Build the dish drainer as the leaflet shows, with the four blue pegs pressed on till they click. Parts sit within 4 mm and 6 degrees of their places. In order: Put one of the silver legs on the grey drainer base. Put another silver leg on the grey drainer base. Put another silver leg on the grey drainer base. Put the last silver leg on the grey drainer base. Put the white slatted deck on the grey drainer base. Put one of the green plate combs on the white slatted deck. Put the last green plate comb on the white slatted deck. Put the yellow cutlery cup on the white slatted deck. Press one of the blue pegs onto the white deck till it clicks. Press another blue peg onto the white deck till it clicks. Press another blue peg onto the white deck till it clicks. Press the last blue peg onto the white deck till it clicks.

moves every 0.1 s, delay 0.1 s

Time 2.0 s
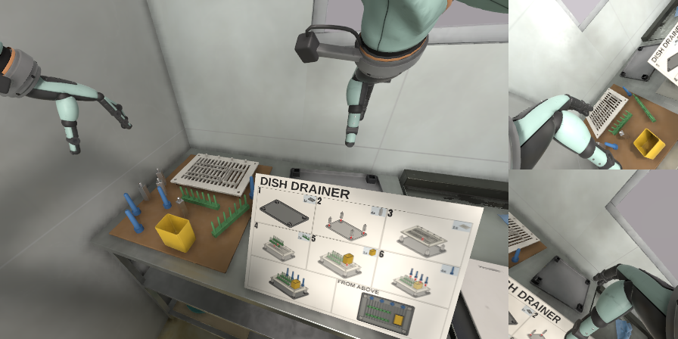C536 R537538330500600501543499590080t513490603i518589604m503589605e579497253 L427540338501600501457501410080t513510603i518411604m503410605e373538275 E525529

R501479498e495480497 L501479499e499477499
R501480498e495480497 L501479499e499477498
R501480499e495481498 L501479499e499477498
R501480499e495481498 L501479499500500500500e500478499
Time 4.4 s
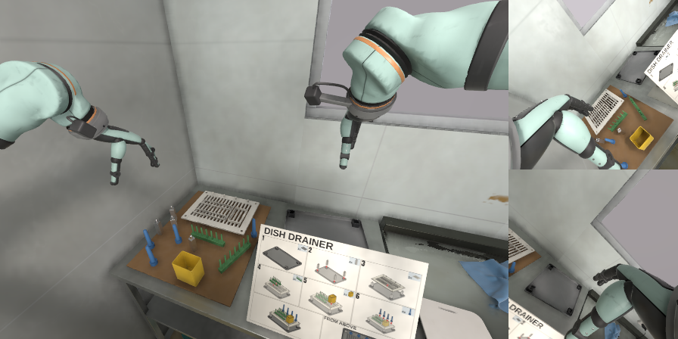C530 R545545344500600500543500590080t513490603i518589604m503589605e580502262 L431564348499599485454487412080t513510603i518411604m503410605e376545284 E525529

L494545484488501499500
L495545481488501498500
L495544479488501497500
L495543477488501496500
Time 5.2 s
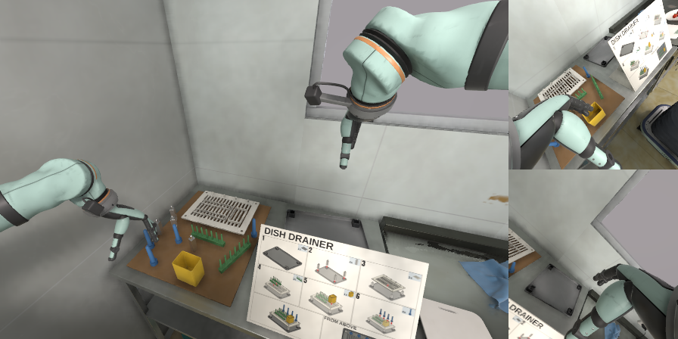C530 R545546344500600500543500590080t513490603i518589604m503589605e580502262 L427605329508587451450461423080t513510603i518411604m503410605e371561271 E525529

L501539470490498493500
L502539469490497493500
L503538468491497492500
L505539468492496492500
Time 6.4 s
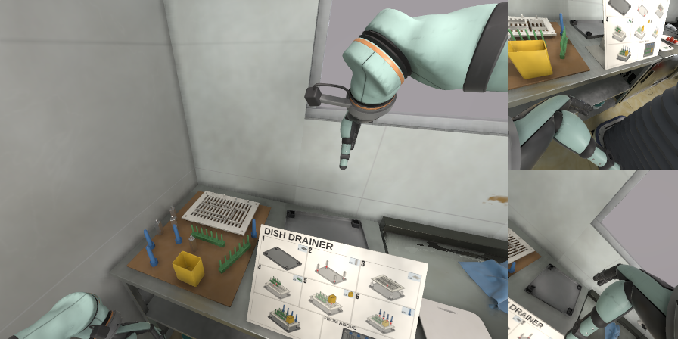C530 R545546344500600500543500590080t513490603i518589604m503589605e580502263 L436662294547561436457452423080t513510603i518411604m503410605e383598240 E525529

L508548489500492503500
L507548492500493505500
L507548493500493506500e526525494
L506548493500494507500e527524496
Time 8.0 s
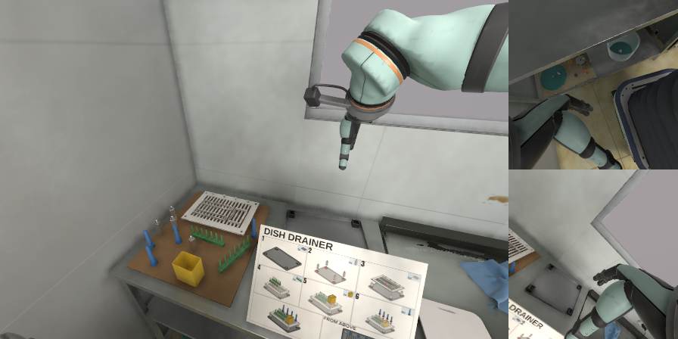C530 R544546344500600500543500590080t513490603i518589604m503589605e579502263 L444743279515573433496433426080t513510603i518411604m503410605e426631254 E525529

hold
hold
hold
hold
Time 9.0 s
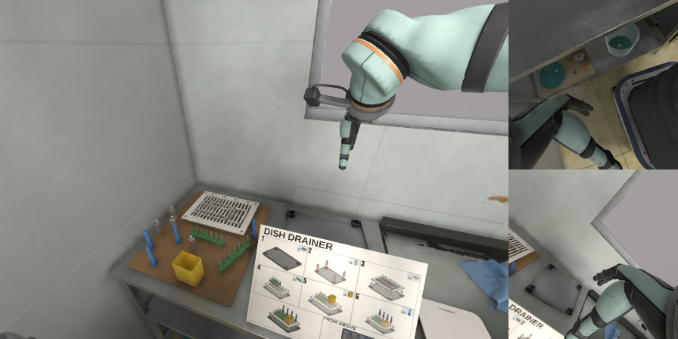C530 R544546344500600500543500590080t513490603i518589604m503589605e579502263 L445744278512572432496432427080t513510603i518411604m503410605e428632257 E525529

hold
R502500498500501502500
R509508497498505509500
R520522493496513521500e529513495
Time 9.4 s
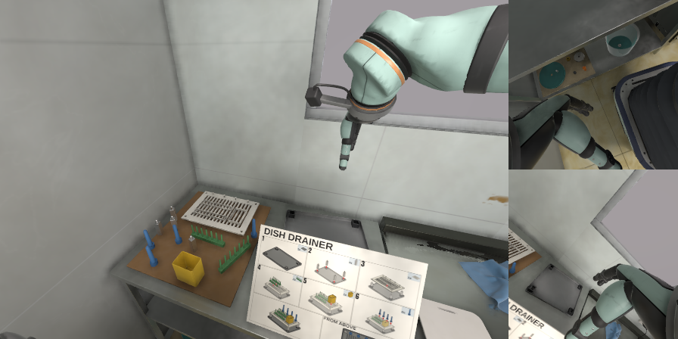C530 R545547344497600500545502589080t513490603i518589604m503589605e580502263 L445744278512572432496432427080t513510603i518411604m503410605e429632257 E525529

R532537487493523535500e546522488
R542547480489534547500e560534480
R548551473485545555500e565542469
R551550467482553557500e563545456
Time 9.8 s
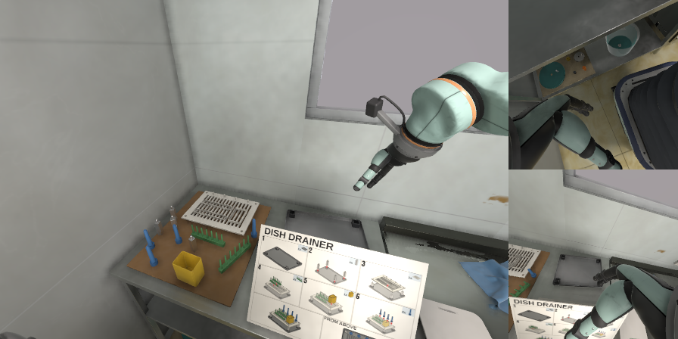C530 R560566336433574505564554554080t513490603i518589604m503590605e606517253 L445744277512572432497432427080t513510603i518411604m503410605e428632256 E525529

R551546462479557555500e555545447
R548540460477556550500e542538443
R542533463478550543500e528528447
R532524470482539532500e517521458
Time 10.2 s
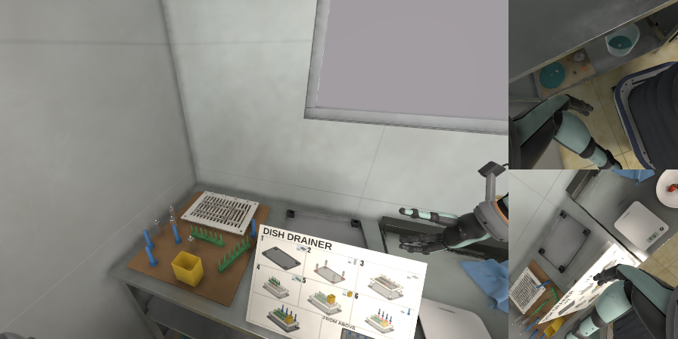C530 R578582324418526551527596494080t513490603i518589604m503590605e622530235 L444743278512572432497432427080t513510603i518411604m503410605e427632256 E525529

R520515480488525520500e509512472
R508507491494511509500
hold
R499499500
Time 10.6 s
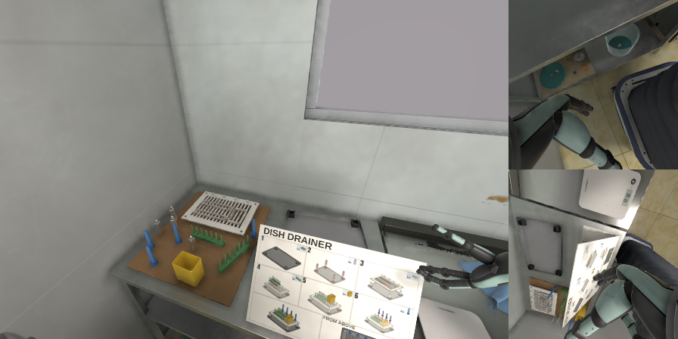C530 R587588318433516573496597475080t513490603i518589604m503590605e627536222 L444744278512572432497432427080t513510603i518411604m503410605e428632257 E525529

R499498500
hold
hold
hold
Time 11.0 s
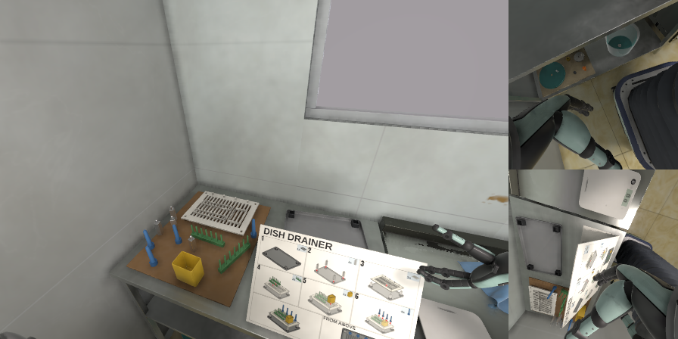C530 R587588318433516572497597475080t513490603i518589604m503590605e627536222 L444744278512572432497432427080t513510603i518411604m503410605e428632257 E525529

R498497498
R498496498
R499497499
hold
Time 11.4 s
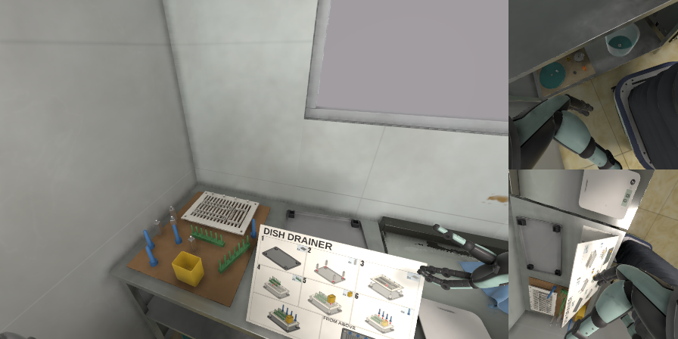C530 R586587318433516572497597475080t513490603i518589604m503590605e627536222 L444744278512572432497432427080t513510603i518411604m503410605e428632257 E525529

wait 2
R497497501500501502500
R494493504500505506500
R490486509499510511500e499497502
R485480514498515517500e498495505
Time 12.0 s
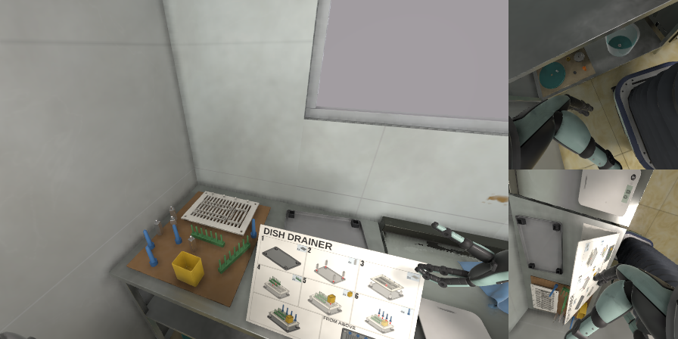C530 R585585319436512576489596476080t513490603i518589604m503590605e627536222 L444744278512572432497432427080t513510603i518411604m503410605e428632257 E525529

R482475519497521524500e498496506
R483472522494526530500e497494508
R484471522491530535500e496492509
R488472522487534540500e496492509
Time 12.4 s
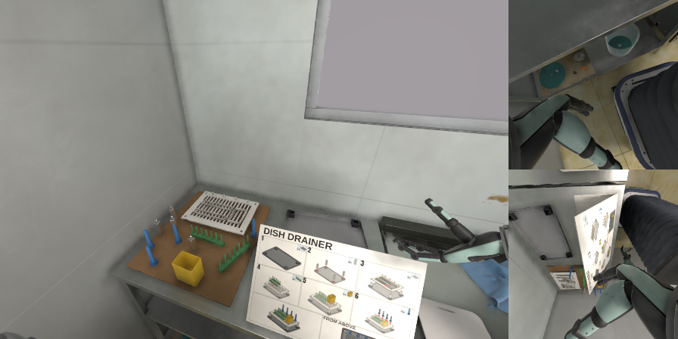C530 R579574329464498593445581480080t513490603i518589604m503590605e625532226 L444744278512572432497432427080t513510603i518411604m503410605e428632257 E525529

R492478519483536544500e495491510
R496486515480539546500
R500495509477541546500
R501504501476541545500
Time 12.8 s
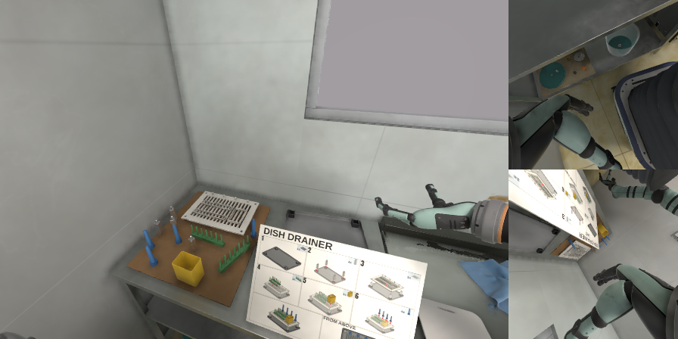C530 R578567337510514599406534505080t513490603i518589604m503590605e623529230 L444744278512572432497432427080t513510603i518411604m503410605e428632257 E525529

R501513493475541542500e493490510
R502519485475541538500e491487510
R501521478476540532500
R499520473477538525500
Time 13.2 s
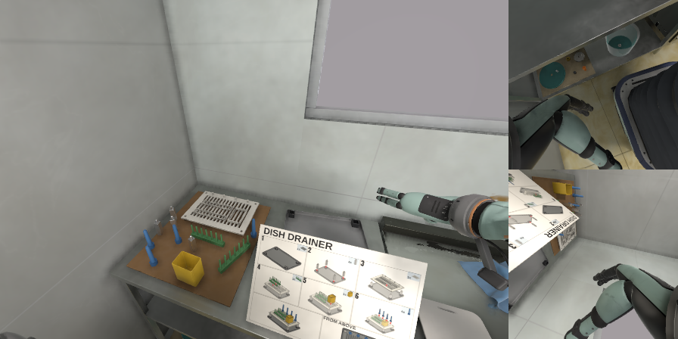C530 R580576333540569560427484567080t513490603i518589604m503590605e620523235 L444744278512572432497432427080t513510603i518411604m503410605e428632256 E525529

R499518471480534519500
R499515472483529514500
R499511475486523510500
R499508480490517506500
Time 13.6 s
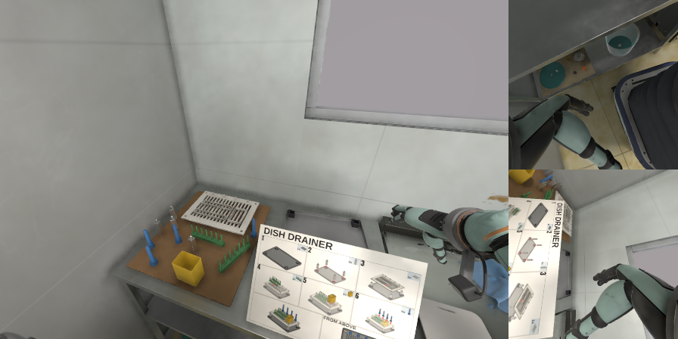C530 R580585319536591518471493595080t513490603i518589604m503590605e617519238 L445744278512572432497432427080t513510603i518411604m503410605e428632256 E525529

R499504486493511503500e497498504
R499500493496505501500
hold
R500499499
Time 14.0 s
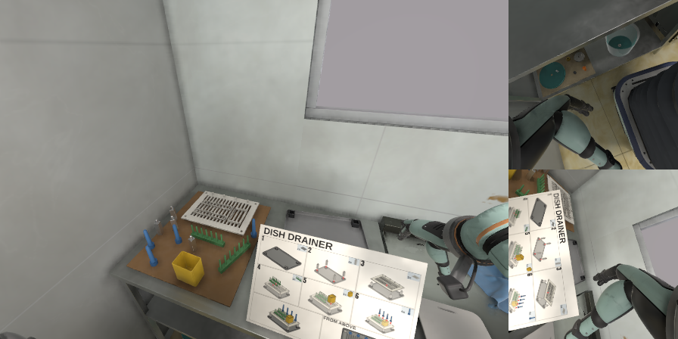C530 R579587314534594505485500599080t513490603i518589604m503590605e616519238 L444744278512572432496432427080t513510603i518411604m503410605e428632257 E525529

hold
hold
hold
R510502499t500503501i500497501m500497500
R522507498t500508501i500491501m500491500
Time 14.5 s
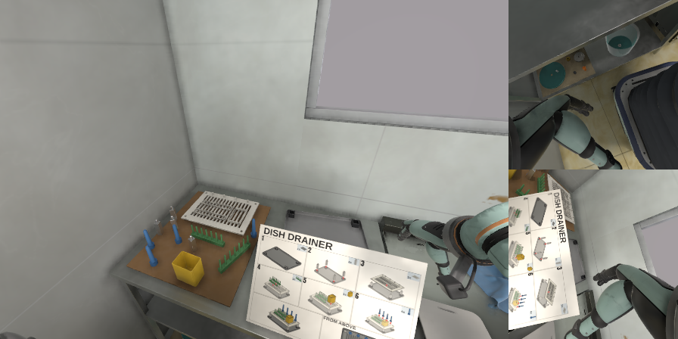C530 R581588314534594505485500599080t513490603i518589604m503589605e617519237 L445744278512572432496432427080t513510603i518411604m503410605e428632257 E525529

R529510497t500512501i500489501m500488500
R530510497t500512500i500488500m500488500
R520505498t500511500i500489500m500488500
Rt500511500i500489500m500488500
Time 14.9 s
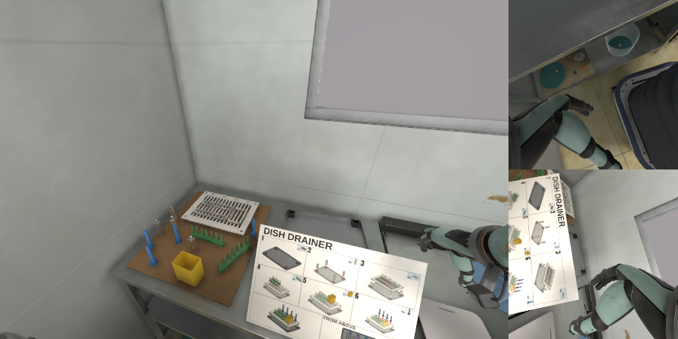C530 R592592314534594505485500599057t513504605i518573606m503574605e621524232 L444744278512572432497432427080t513510603i518411604m503410605e428632257 E525529

Rt500506500i500498500m500498500
Rt501515498i500492499m500496499
Rt500503500i500497500m500497500
Rt500507499i500494499m500495499
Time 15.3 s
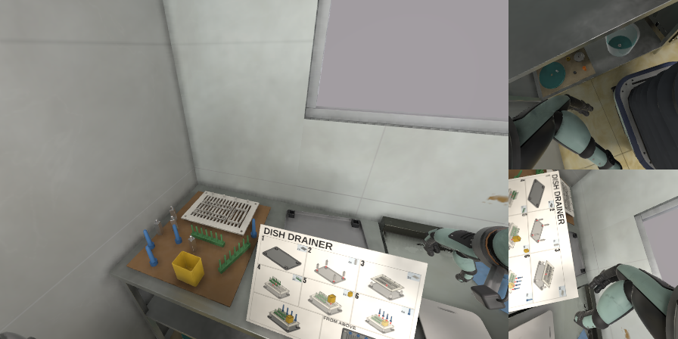C530 R593592314534594505485500599037t513516604i518565605m504568605e621524231 L445744278512572432496432427080t513510603i518411604m503410605e428632256 E525529

Rt499497500i500501500m500498500 B500501503
Ri500501500 B500504512
Rt500496501 B500509525
B499514538
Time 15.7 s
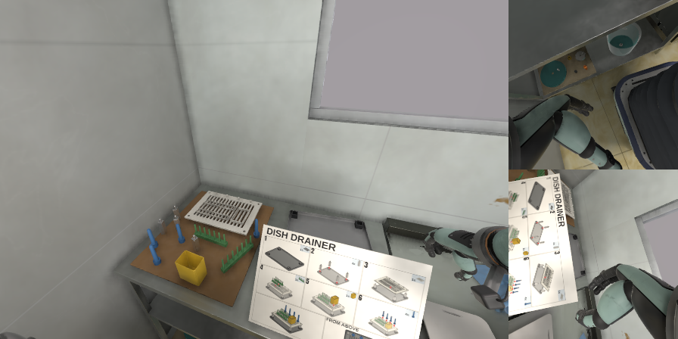C530 R592592314533594505485500599039t513514604i518565605m504566605e620524232 L444743278511573432497432427080t513510603i518411604m503410605e427632257 E525529

L498500501500500500500 B498518550
B498521559
B498524566
B498526571
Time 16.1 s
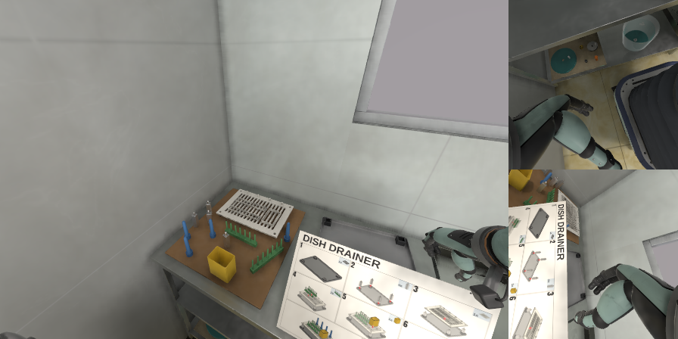C530 R592592314534594505485500599040t513513605i518565605m504566605e622524228 L444744278511572432497432427080t513510603i518411604m503410605e430632258 E525529

L500499499 B498526573
B497526573
B497525569
B498523564
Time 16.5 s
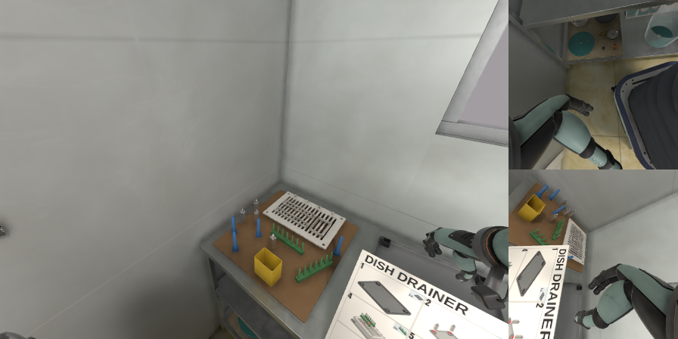C530 R593592313534594505485501599040t513513605i518565605m504566605e621524231 L445744277511572432497432427080t513510603i518411604m503410605e428632256 E525529

B499520557
B499516547
B499512535
B499508522
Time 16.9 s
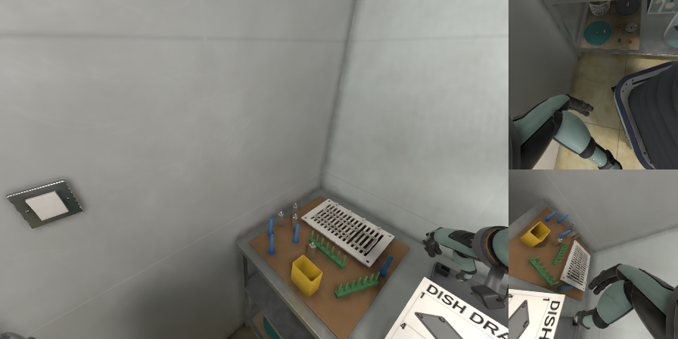C530 R593592313534594505485501599040t513513605i518565605m504566605e622524231 L445744277512572432497432427080t513510603i518411604m503410605e429632256 E525529

B500504509
B503502508
B506503518
R501500501 B510505531
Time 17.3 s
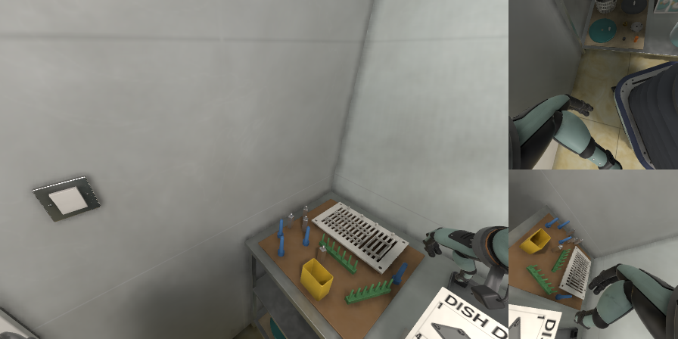C530 R593592314534594505485500599040t513513605i518565605m504566605e621524233 L444744279511573432497432427080t513510603i518411604m503410605e428632258 E525529

B515508543
B518510553
B520512562
B522513569
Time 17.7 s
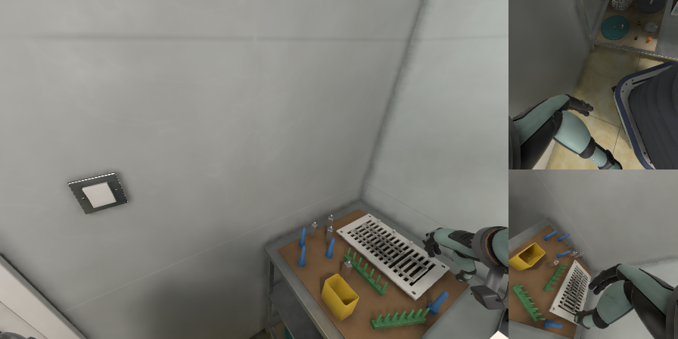C530 R592592314534594505485500599040t513513605i518565605m504566605e621524232 L444744278511573432497432427080t513510603i518411604m503410605e428632257 E525529

B523514572
B524514573
B524514572
B522513568
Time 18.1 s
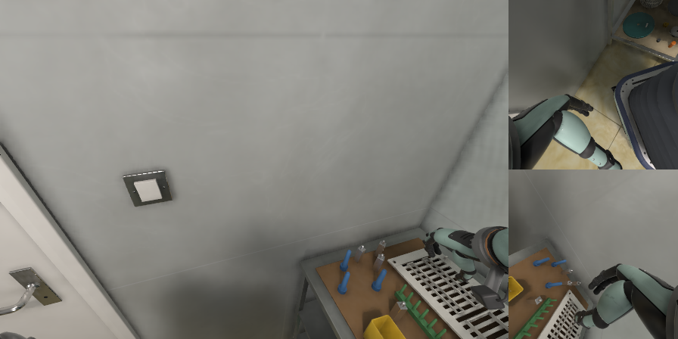C530 R593592314534594505485500599040t513513605i518565605m504566605e621524232 L444744278511572432497432427080t513510603i518411604m503410605e428632257 E525529

B520512562
B517510553
B514508542
B510506531
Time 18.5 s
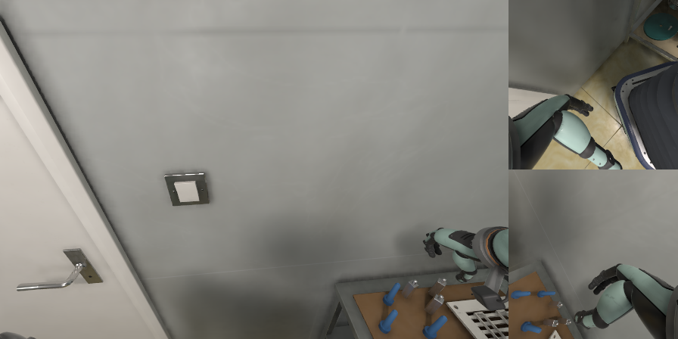C530 R593592313534594505485501599040t513513605i518565605m504566605e621524230 L445744277512572432497432427080t513510603i518411604m503410605e428632255 E525529

B506503518
hold
hold
B500500500
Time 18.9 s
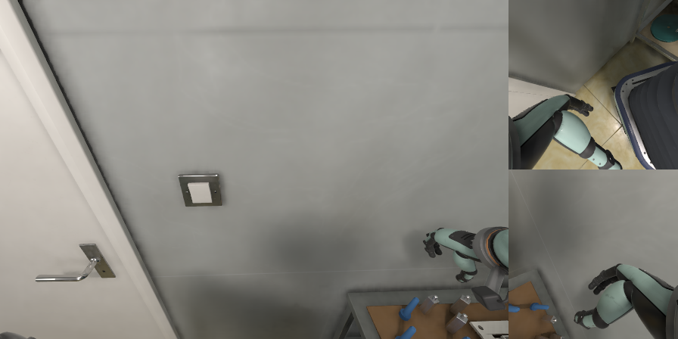C530 R593592313534594505485500599040t513513605i518565605m504566605e621524231 L444744277511572432497432427080t513510603i518411604m503410605e428632256 E525529

E490501
E469504
E439507
E409511
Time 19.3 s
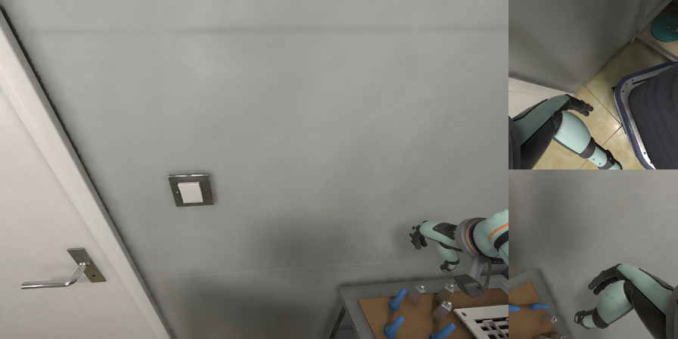C531 R583592324533594509474500596040t513513605i518565605m504566605e620524245 L440743271519572434505432427080t513510603i518411604m503410605e426632248 E519530

E382514
E361517
E347519
E341519
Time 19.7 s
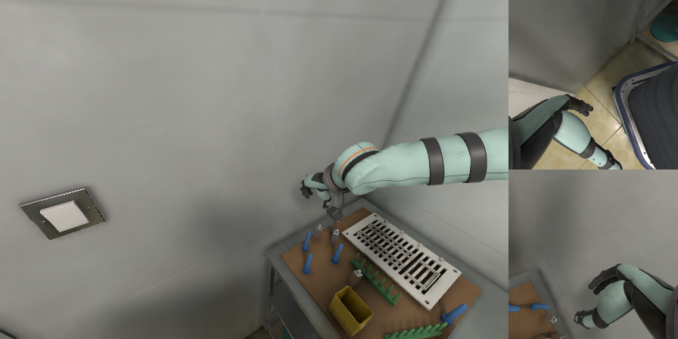C534 R529590353525594523432500573040t513513605i518565605m504566605e599522301 L427742240548572450538432438080t513510603i518411604m503410605e425631213 E491533

E344519
E355518
E373516
E398512
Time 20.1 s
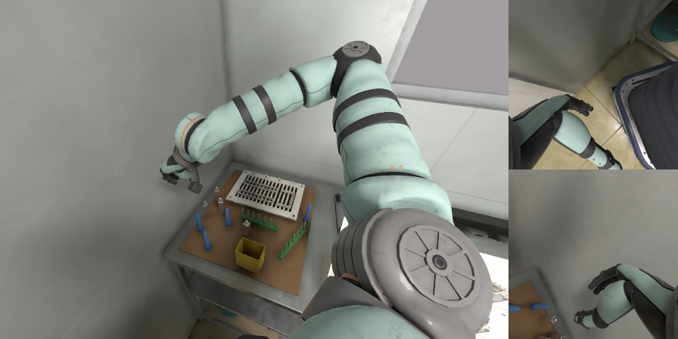C539 R438589343503594534400500508040t513513605i518565605m504566605e525521351 L439741190569572495570432480080t513510603i518411604m503410605e456629169 E449539

E429508
E460505
hold
hold
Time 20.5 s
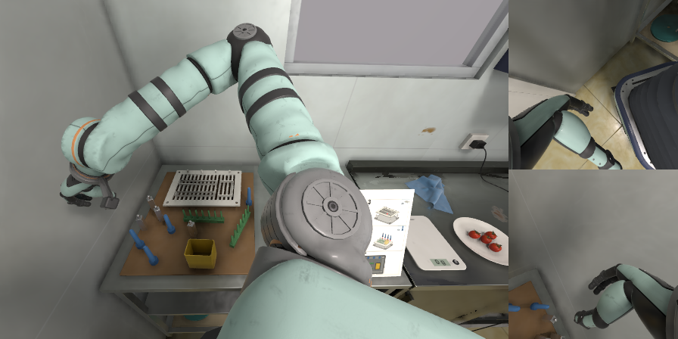C540 R414589326495594534401500484040t513513605i518565605m504566605e496521355 L451740178568572512573432497080t513510603i518411604m503410605e472629162 E435540

hold
hold
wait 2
R498508506
R494519513
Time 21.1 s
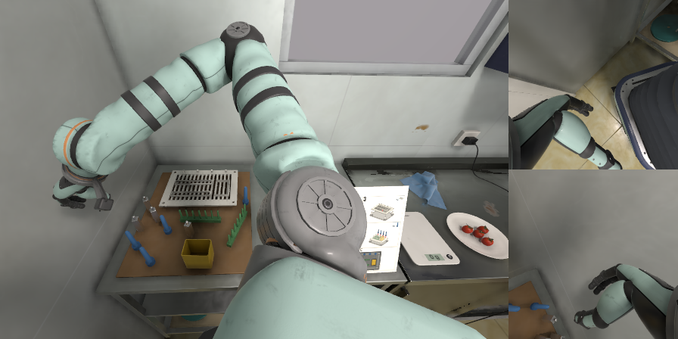C540 R412589325494594534401500483040t513513605i518565605m504566605e494522355 L451740177568572513573432498080t513510603i518411604m503410605e473629161 E434540

R491528520
R489535526
R487539528
R487541528500499501500
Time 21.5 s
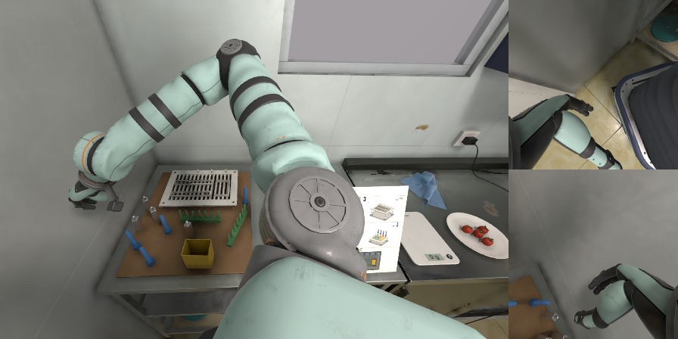C540 R408603335495594534401501483040t513513605i518565605m504566605e491531357 L451740177568572513573432498080t513510603i518411604m503410605e473629161 E434540

R488541529
R487541529500499501500e487526500
R487541529e487526498
R487541529e487527497
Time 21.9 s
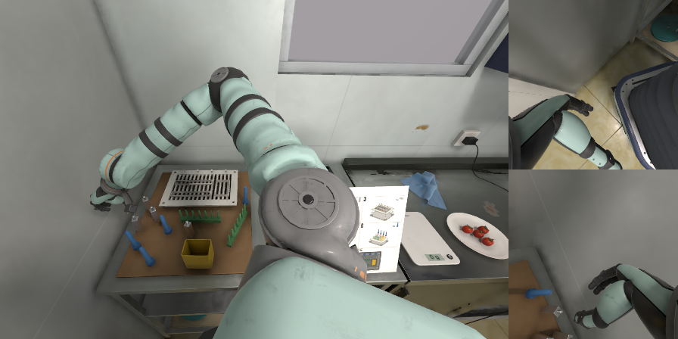C541 R402620346495594533402501482040t513513605i518565605m504566605e487540357 L451740177568572513573432498080t513510603i518411604m503410605e473629161 E434540

R488540526501499501500
R490537522
R494530514
R498522507
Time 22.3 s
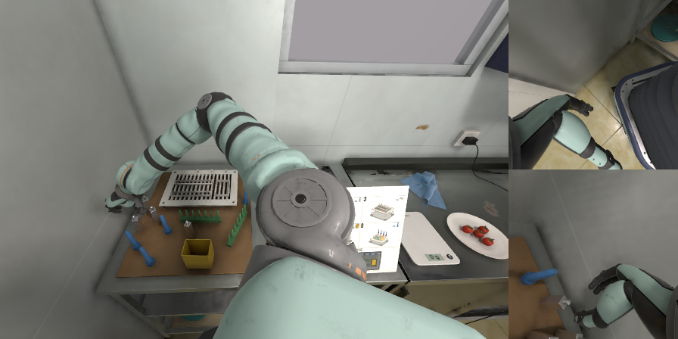C541 R397640359494594533402501481040t513513605i518565605m504566605e479554355 L451740177568572513573432498080t513510603i518411604m503410605e473629161 E434540

R500511502
hold
R500499499
hold
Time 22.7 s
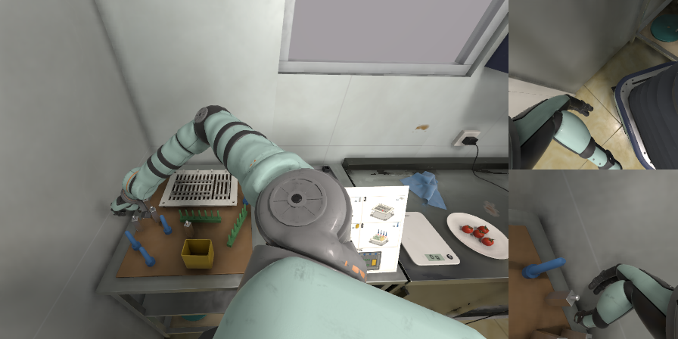C541 R396645360494594533402500481040t513513605i518565605m504566605e479557354 L451740177568572513573432498080t513510603i518411604m503410605e473629161 E434540

R500500499
R500509499500498500500
R501519499500497500500t500504499i500497500m500498500
R501525498500496500500i500499500m500500501
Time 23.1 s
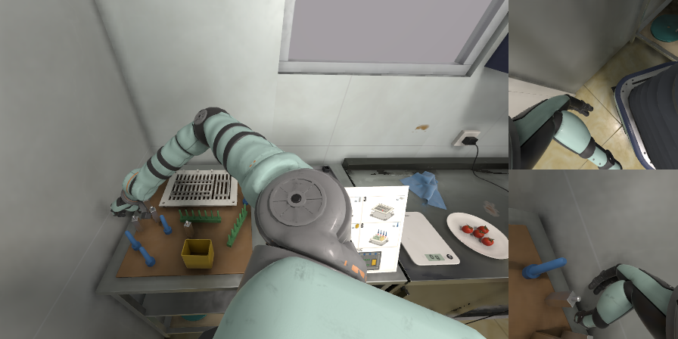C540 R396647360493594533402500480040t513513605i518565605m504566605e478559354 L451740177568572513573432498080t513510603i518411604m503410605e473629161 E434540

R500526498500496501500t500508499i500496500m500499500
R500522498t500499500i500500501
R500517499t500503500i500497500m500498500
R501509499500500500500t500499501i500499500
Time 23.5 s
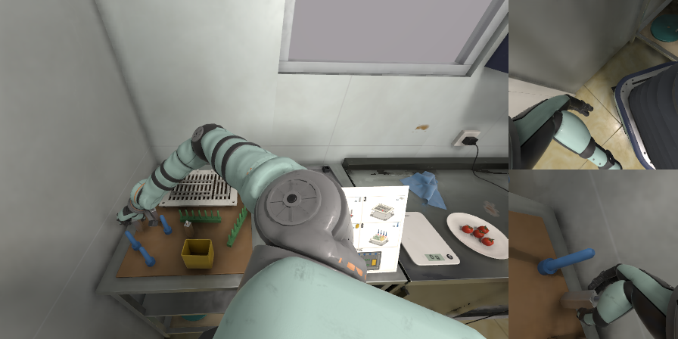C541 R396658359491594533403500475033t513518604i518563605m504565605e476568351 L451740177568572513573432498080t513510603i518411604m503410605e473629161 E434540

Rt500502500i500497499m500499500
Rt500499500i500500499m500498500
Rt500502500i500497500m500497500
Rt500504500i500496500m500495500
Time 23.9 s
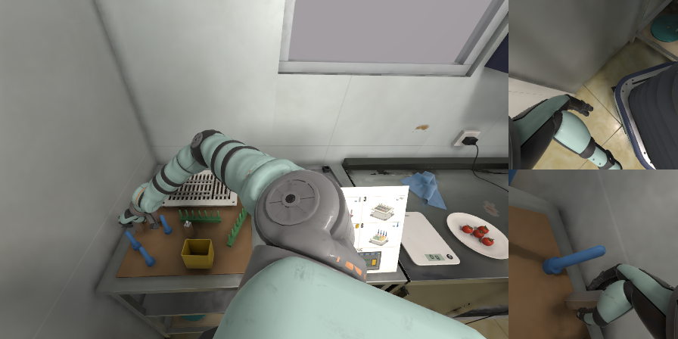C540 R396661359491594533403500475030t513518604i518560605m504562605e476570350 L451740177568572513573432498080t513510603i518411604m503410605e473629161 E434540

Rm500495500
Rt500504500i500496500m500495500
Rt500504500i500496500m500495500
Rt500504500i500496500m500495500
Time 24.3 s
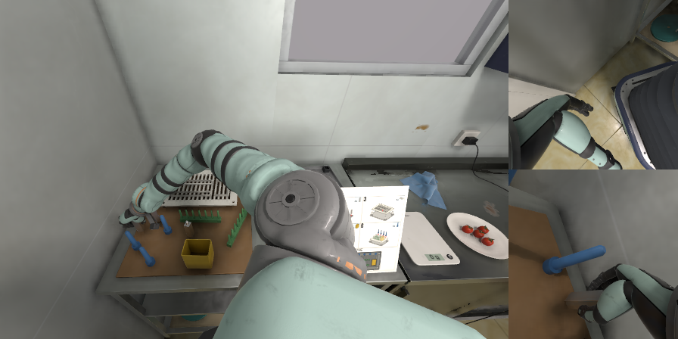C541 R396661359491594533403500475021t513523604i518556605m504556605e476570350 L451740177568572513573432498080t513510603i518411604m503410605e473629161 E434540

Rt500504500i500496500m500495500
Rt499500500i500501500m500499500
Rt500505498i500498499m500499499
Rt500509497i500496498m500498498
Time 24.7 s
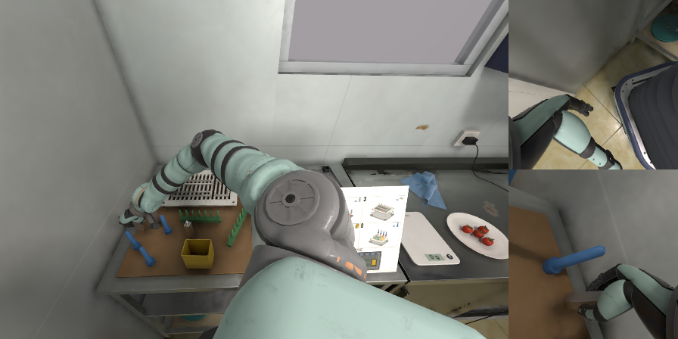C540 R396661359491594533403500475018t513524605i518554605m504554606e476570350 L451740177568572513573432498080t513510603i518411604m503410605e473629161 E434540

Rt501511497i500494498
Rm500497499
hold
Rm500496499
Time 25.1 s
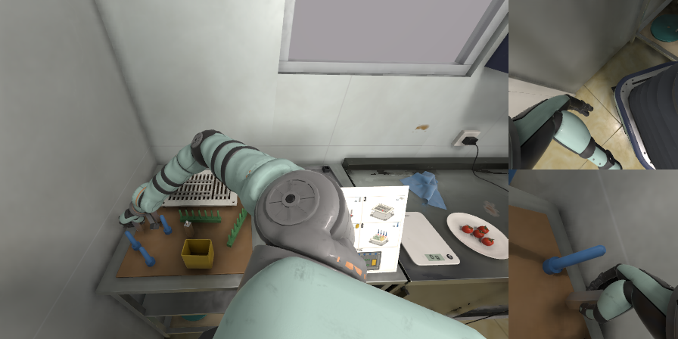C541 R396661359491594533403500475016t513525604i518554605m504554605e476570350 L451740177568572513573432498080t513510603i518411604m503410605e473629161 E434540

hold
R500496499
R501486500
R502474500
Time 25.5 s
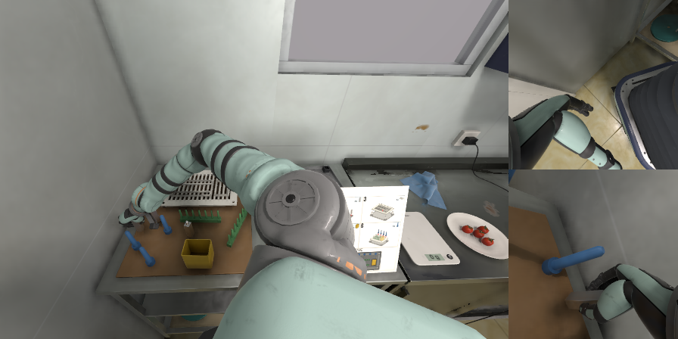C541 R396659359491594533403500475016t513525604i518554605m503554605e476568351 L451740177568572513573432498080t513510603i518411604m503410605e473629161 E434540

R505461500500501500500
R511454501500502500500
R521454504500505500500e524463515
R532458507500508500500
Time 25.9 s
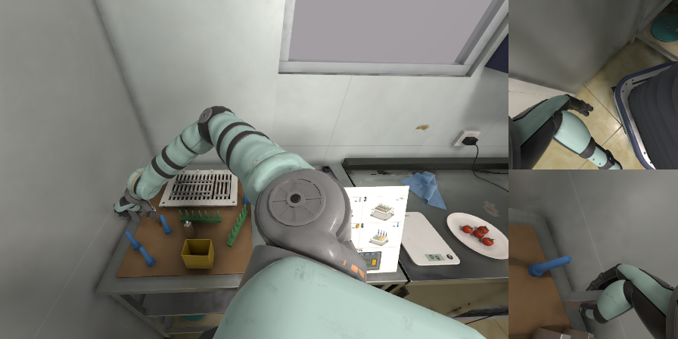C541 R399643360492594534403499477016t513525604i518554605m503554605e481558355 L452740177568572513573432498080t513510603i518411604m503410605e473629161 E434540

R542469509500512500500
R549482510500515499500
R552490512499516499500
R553496512499517500500
